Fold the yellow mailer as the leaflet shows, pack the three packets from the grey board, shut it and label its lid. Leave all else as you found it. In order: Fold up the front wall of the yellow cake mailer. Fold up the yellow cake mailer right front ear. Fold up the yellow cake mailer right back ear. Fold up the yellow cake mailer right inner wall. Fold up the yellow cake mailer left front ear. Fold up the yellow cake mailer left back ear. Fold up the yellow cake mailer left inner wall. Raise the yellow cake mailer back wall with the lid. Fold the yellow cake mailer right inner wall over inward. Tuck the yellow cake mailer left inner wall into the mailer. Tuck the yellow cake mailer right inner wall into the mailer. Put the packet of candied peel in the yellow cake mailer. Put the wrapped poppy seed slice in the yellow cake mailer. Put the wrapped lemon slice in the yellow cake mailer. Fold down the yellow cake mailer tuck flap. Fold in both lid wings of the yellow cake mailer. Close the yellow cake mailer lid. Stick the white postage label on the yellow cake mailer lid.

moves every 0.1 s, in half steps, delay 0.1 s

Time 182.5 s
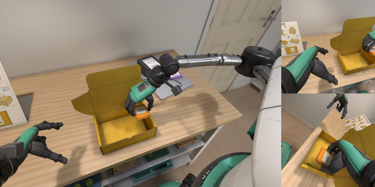C546 R501620342501600500406501466054t515508624i521577625m504577625r488573622l473573609e605574368 L441608301547582533547508412096t515512623i524394624m506393625r490460566l479461560e451572182

R435522475501498502500
R462546488
R486564497
R500570500
R502568499e500522496
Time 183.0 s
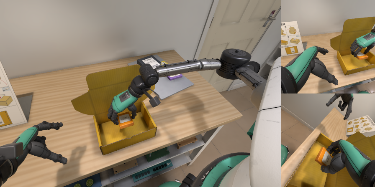C546 R486629337501600500406501465054t515508624i521577625m504577625r488573622l473573609e590579368 L441608301547582533547509412096t515512623i524394624m506393625r490460566l479461560e451572182

R502566499e498520496
R500556500e498520496
R502542499
R503528501
R502526499
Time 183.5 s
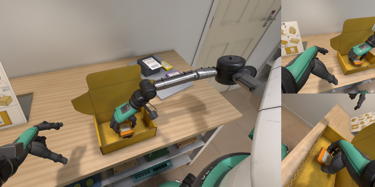C546 R486645337500600500406500465054t515508624i521577625m504577625r488573622l473573609e589585367 L441608301547582533547509412096t515512623i524394624m506393625r490460566l479461560e451572182

R500520500
hold
hold
hold
hold
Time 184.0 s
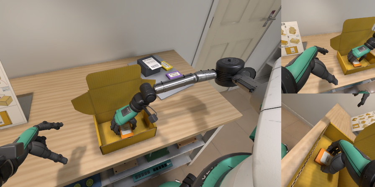C546 R487648337500600500406500465053t516508625i521576625m504576625r488575622l473573609e589586367 L441608301547582533547509412096t515512623i524394624m506393625r490460566l479461560e451572182

hold
Rt500506500i500498500m500499500
Rt500501500i500499500m500499500r500499500
Rt500499500i500501500m500501500r500501500l500501500
Rt500499500i500502500m500502500r500502500l500502500
Rt500498500i500503500m500503500r500503500l500503500
Rt500498500i500503500m500503500r500503500l500504500
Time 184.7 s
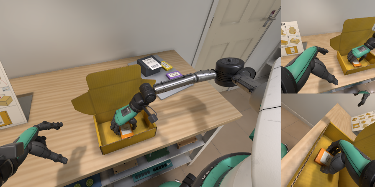C546 R487649337500600500406500465057t516506624i521578625m504577625r488576622l473574609e589587367 L441608301547582533547509412096t515512623i524394624m506393625r490460566l479461560e451572182

R500500500t500493500i500511500m500511500r500512500l500512500
Ri500512500m500513500r500514500l500516499
Rt499497500l500514499
Rt499502500m500505500
R502486499l500502499
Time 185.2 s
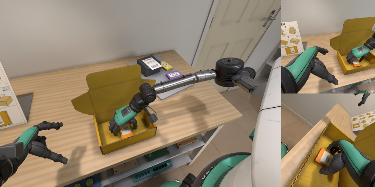C546 R487649337500600500406500465076t515499624i521591625m504591625r488591622l473592608e589587367 L441608301547582533547509412096t515512623i524394624m506393625r490460566l479461560e451572182

R500458500
R500434500
R500424500
R500422500l499504499e501464506
R503420501
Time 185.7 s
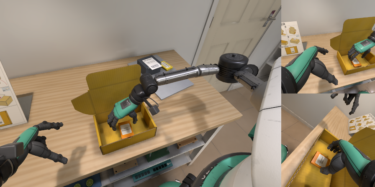C546 R487635337500600500406500465074t515502625i521591625m504592626r488592622l473589609e590582368 L441608301547582533547509412096t515512623i524394624m506393626r490460566l479461560e451572182

R516426506
R541442515500502500500
R567462526500504500500
R589482530500506500500
R599494534499506498500
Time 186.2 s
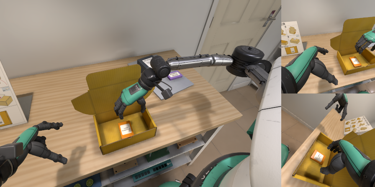C546 R497620341499600501406500467074t515502625i521591625m504592626r488592622l473592608e599575369 L441608301547582533547509412096t515512623i524394624m506393625r490460566l479461560e451572182

R600500536499506498500
R600500536499506498500
R599498534499506498500
R600498536500506500500
R599500538500506500500
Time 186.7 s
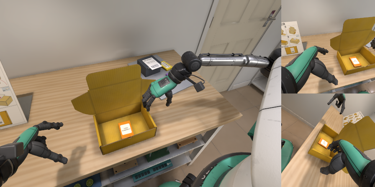C546 R524619350500600501404500473074t515502625i521591625m504592626r488592622l473592608e628573361 L441608301547582533547509412096t515512623i524394624m506393625r490460566l479461560e451572182

R591500546499512498500
R575498559499522498500
R556500576499532498500
R538502588499542498500
R524502596499548498500
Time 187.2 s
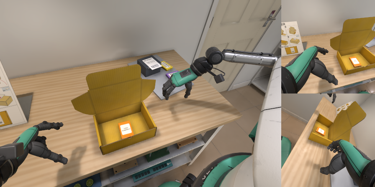C546 R545619366500600500400500493074t515502625i521591625m504592626r488592622l473592608e648568346 L441608301547582533547509412096t515512623i524394624m506393625r490460566l479461560e451572182

R517502601500550500500
R515502602502550499500
R515502602502552499500
R514502605502552499500
R514504605502550499500
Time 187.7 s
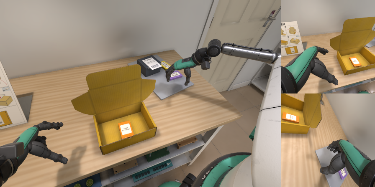C546 R550619393500600500408500539074t515502625i521591625m504592626r488592622l473592608e648568346 L441608301547582533547509412096t515512623i524394624m506393625r490460566l479461560e451572182

R513504603502550499500
R513504603502552499500
R513502603502552499500
R513502603502550499500e459506532
R511502597502548499500e455502532
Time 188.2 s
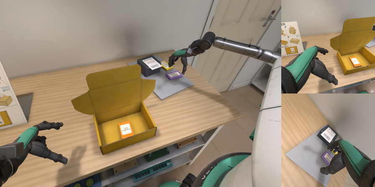C546 R554620421500600499436501577074t515502625i521591625m504592626r488592622l473592608e640571353 L441608301547582533547509412096t515512623i524394624m506393625r490460566l479461560e451572182

R510502585504542498500
R507502562504532498500
R502500530
hold
hold
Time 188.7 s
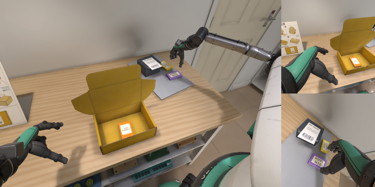C546 R556621437500600500460500592074t515502625i521591625m504592626r488592622l473593608e631572359 L441608301547582533547508412096t515512623i524394624m506393625r490460566l479461560e451572182

R500500500500500500500
R500500500
hold
hold
hold
R510522504t500495500i500505500m500505500r500505500l500505498
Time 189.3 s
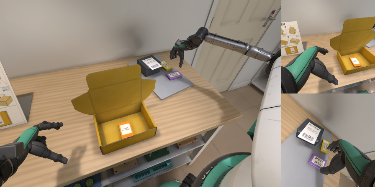C546 R556621437500600500460500592074t515502625i521591625m504592626r488592622l473593608e631572359 L441608301547582533547509412096t515512623i524394624m506393625r490460566l479461560e451572182

R520546507
R517560504t500496500
R507560501
R500558500
R499556498
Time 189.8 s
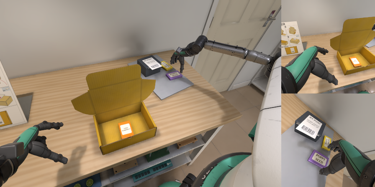C546 R559632438500600500460500591084t515497625i521596625m504596626r487596622l473597606e631574359 L441608301547582533547509412096t515512623i524394624m506393625r490460566l479461560e451572182

R502546499
R502534499
R500526500
R500524500
R500524500
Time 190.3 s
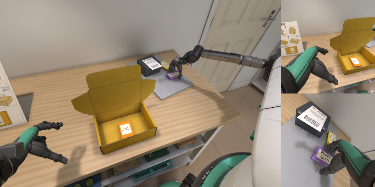C546 R559644438500600500460500591084t515497625i521596625m504596626r488596622l473597606e630577360 L441608301547582533547509412096t515512623i524394624m506393625r490460566l479461560e451572182

R500522500
R500512500
R501508497
hold
hold
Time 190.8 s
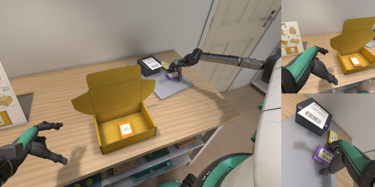C546 R559647438500600501460499591084t515497625i521596625m504596625r488596622l473597606e629578360 L441608301547582533547509412096t515512623i524394624m506393625r490460566l479461560e451572182

hold
R502500499t500504500i500495500m500495500r500496500l500496502
R502494499
R500494500t500504500i500495500r500496500l500496502
Rt500504500i500495500m500495500r500496500l500496502
Rt500504500i500495500m500495500r500496500l500496502
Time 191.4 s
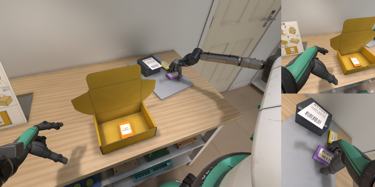C546 R559647438500600500460500591075t515501625i521591625m504592625r488593622l473594608e630577360 L441608301547582533547508412096t515512623i524394624m506393625r490460566l479461560e451572182

Rt500504500i500495500m500495500r500496500l500495501
Rt500504500i500495500m500495500r500496500l500494501
Rt500504500i500495500m500495500r500496500l500497500
Rt500504500i500495500m500495500r500495500l499501499
Rt500504500i500495500m500495500r500495500l499503498
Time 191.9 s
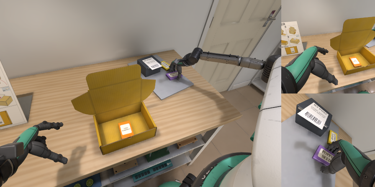C546 R559646438500600500460500591062t515507625i521584625m504584625r488587622l474583611e629577360 L441608301547582533547509412096t515512623i524394624m506393625r490460566l479461560e451572182

Rt500504500i500495500m500495500r500495500l499503498
Rt500504500i500495500m500495500r500495500l499503498
Rt500501500i501500500m501500500r500494500l499508498
Rt500506500i500498500r500494500
Rt500510500i500497500m500499500r500496500
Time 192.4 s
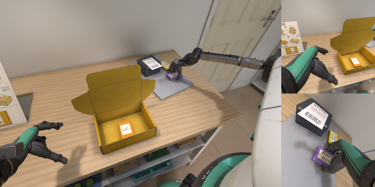C546 R559646438500600500460500591055t515509625i521579625m504579625r488579622l474583611e629577360 L441608301547582533547509412096t515512623i524394624m506393625r490460566l479461560e451572182

Rr500499500
R500494500t500510499i500496499
R500482500i500495499m500497499r500498499
R500466500r500498499
R500454500
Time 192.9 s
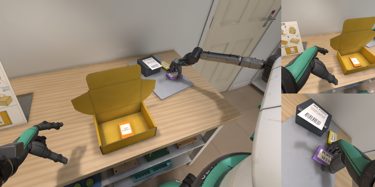C546 R559645438500600500460500591054t516510625i521579625m504580625r487579622l473590609e630577360 L441608301547582533547509412096t515512623i524394624m506393625r490460566l479461560e451572182

R500442500m500498500r500499500
R499428498
R499416498
R498412494
R494426476500490500500
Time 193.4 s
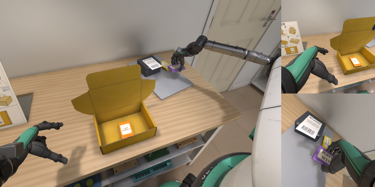C546 R559628438500600500460500592054t516510624i521579625m504579625r487579622l473590609e632574359 L441608301547582533547509412096t515512623i524394624m506393626r490460566l479461560e451572182

R489454444500472500500
R486480415500458500500t499509500
R482494401498450501500
R481502395498448501500
R479504394498448501500
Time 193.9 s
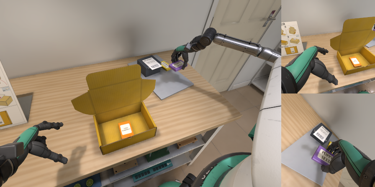C546 R556617422500600501436499577054t515510625i521579625m504579625r487579622l473590609e640570353 L441608301547582533547509412096t515512623i524394624m506393625r490460566l479461560e451572182

R479504394498448501500
R479504394498448501500
R481504393498448501500
R481504393498448501500
R479504394498448501500
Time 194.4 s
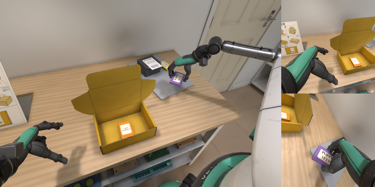C546 R550618393500600501408500539054t515510625i521579625m504579625r487579622l473590609e648568346 L441608301547582533547509412096t515512623i524394624m506393625r490460566l479461560e451572182

R480504396497448499500
R478502396497448499500
R475502400498448501500
R466502410498454501500
R449500426498468501500
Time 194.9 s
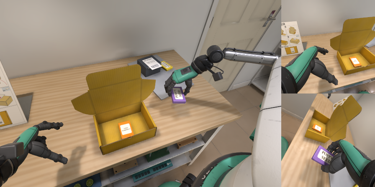C546 R544619365500600501400500491054t515510625i521579625m504579625r487579622l473590609e648567346 L441608301547582533547509412096t515512623i524394624m506393625r490460566l479461560e451572182

R433500446498480501500
R423502461497490499500e430514556
R416502471497494499500
R413500474501496502500
R416502471501496502500
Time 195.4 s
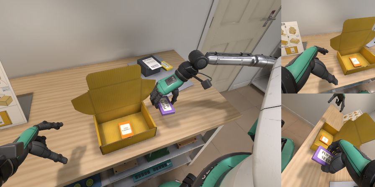C546 R526619351501600500404501473054t515510625i521579625m504579625r487579622l473590609e632571359 L441608301547582533547509412096t515512623i524394624m506393626r490460566l479461560e451572182

R417500472500494500500
R416500475e410506529
R415502473501496502500e412500522
R415500473501494502500
R415500473501494502500
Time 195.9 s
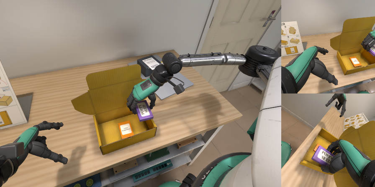C546 R503620344501600500405501468054t515510625i521579625m504579625r487579622l473590609e608574368 L441608301547582533547508412096t515512623i524394624m506393625r490460566l479461560e451572182

R425512477
R447534483501498502500
R469554489
R490566496t498509499r501498500
R500566500
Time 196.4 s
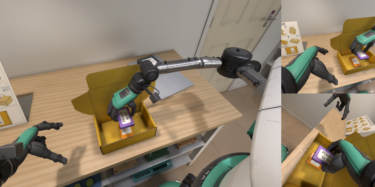C546 R486626339501600500406501465054t515510625i521579625m504579625r487579622l473590609e589578368 L441608301547582533547509412096t515512623i524394624m506393625r490460566l479461560e451572182

R503560501e503520497
R502550499e501514497
R500536500
R502528499t501509500
R502522499
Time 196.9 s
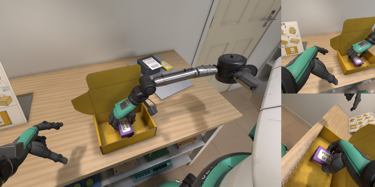C546 R486641339500600500406500465054t514510624i521579625m504580625r488580622l473590609e589583367 L441608301547582533547509412096t515512623i524394624m506393625r490460566l479461560e451572182

R500518500
R500510500
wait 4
Rt500505500i500498500m500499500r500499500
Rt500501500i500499500m500499500r500499500
Rt500499500i500501500m500501500r500501500l500501500
Rt500498500i500502500m500502500r500502500l500502499
Rt500498500i500503500m500503500r500503500l500503499
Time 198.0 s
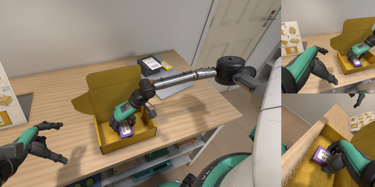C546 R486645339500600500406500465056t515509625i521580625m504580625r488579622l473590609e589585367 L441608301547582533547509412096t515512623i524394624m506393625r490460566l479461560e451572182

Rt500497500i500503500m500503500r500503500l500504499
Rt500493500i500509500m500509500r500510500l499507497
Rt500495500
Rt500498500l499503499
Rl499502499
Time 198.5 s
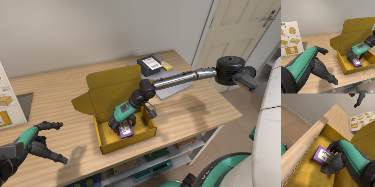C546 R486645339500600500406500465070t514503625i521588625m504588625r488589622l473593608e589585367 L441608301547582533547509412096t515512623i524394624m506393625r490460566l479461560e451572182

R500486500i500501500m500501500l499500500
R500458500l500498501
R500436500
R500424500
R504422500e507468506
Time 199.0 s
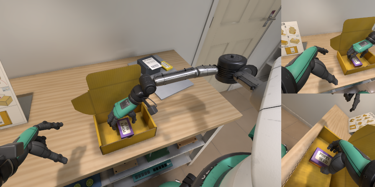C546 R486638339500600500406500465072t514503625i521590625m504590625r488591622l472593608e589582368 L441608301547582533547509412096t515512623i524394624m506393625r490460566l479461560e451572182

R510422504e511464506
R531436511e530470505
R563460521500502500500e564482501
R588482528500504500500e592488496
R599494530499506498500
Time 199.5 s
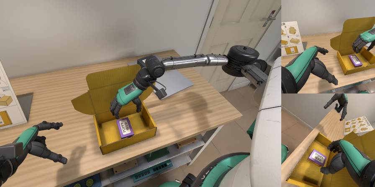C546 R493620341500600501406500466072t514503625i521590625m504591625r488591622l472593608e597575369 L441608301547582533547509412096t515512623i524394624m506393625r490460566l479461560e451572182

R600496531499506498500
R600498531499504498500
R600500531500504500500
R600500531502504499500
R601500533501506497500
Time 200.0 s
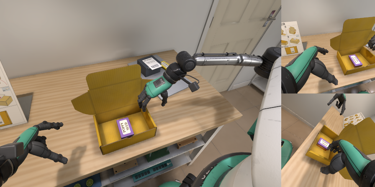C546 R520619349499600501404500471072t514503625i521590625m504591625r488591622l472592608e626573362 L441608301547582533547509412096t515512623i524394624m506393625r490460566l479461560e451572182

R600498536
R593498545501510497500
R579500562501518497500
R558502580504528498500
R534502594506536498500
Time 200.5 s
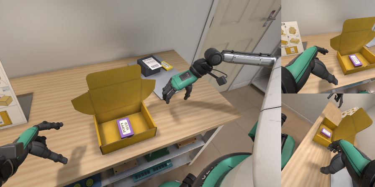C546 R545619361501600502402501480072t514503625i521590625m504591625r488591622l472592608e648568346 L441608301547582533547509412096t515512623i524394624m506393625r490460566l479461560e451572182

R515500602507540497500
R503500605507538497500
R499502605507536497500
R494502605507534497500
R493502605507534497500
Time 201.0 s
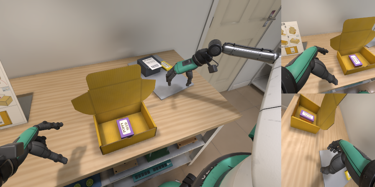C546 R550619388504600507401503514072t514503625i521590625m504591625r488591622l472592608e647568347 L441608301547582533547509412096t515512623i524394624m506393625r490460566l479461560e451572182

R491502606507534497500
R490502604506534498500
R490502604508534499500e454506535
R490502604508534499500e448502535
R491500606508534499500
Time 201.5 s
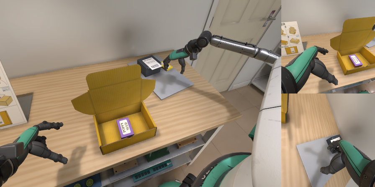C546 R549620417509599509410504544072t514503625i521590625m504591625r488591622l472592608e636571356 L441608301547582533547509412096t515512623i524394624m506393625r490460566l479461560e451572182

R491504606507534497500
R488502605507534497500
R488502605508532499500
R490500604510532498500
R490500600509532496500
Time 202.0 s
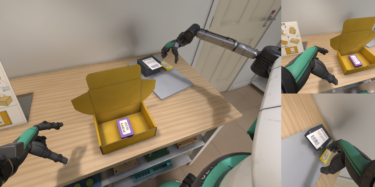C546 R547620445513599510429503570072t514503625i521590625m504591625r488591622l472592608e618573365 L441608301547582533547509412096t515512623i524394624m506393625r490460566l479461560e451572182

R489500587507528497500
R492500562506520499500
R495498530
hold
hold
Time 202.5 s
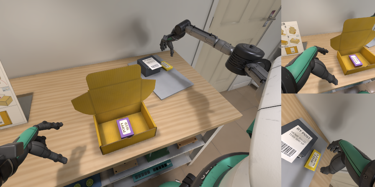C546 R546620464517598511445500583072t514503625i521590625m504591625r488591622l472592608e598573369 L441608301547582533547508412096t515512623i524394624m506393625r490460566l479461560e451572182

hold
hold
hold
hold
R499510498500498500500t501494500i500505500m500505500r500506500l500505498
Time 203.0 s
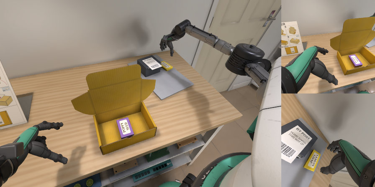C546 R545620464517598512445500583072t514503625i521590625m504591625r488591622l472592608e598573369 L441608301547582533547509412096t515512623i524394624m506393625r490460566l479461560e451572182

R498522496500496500500t501489500i500511500m500511500r500511500l500508496
R498528494500494500500t501485498i500515499m500516500r500512499l500510495
R498530496500494500500t500483494i500517495m500518496r500517496l499515491
R499542498500496500500t500487495r500513496
R499554498i500507496
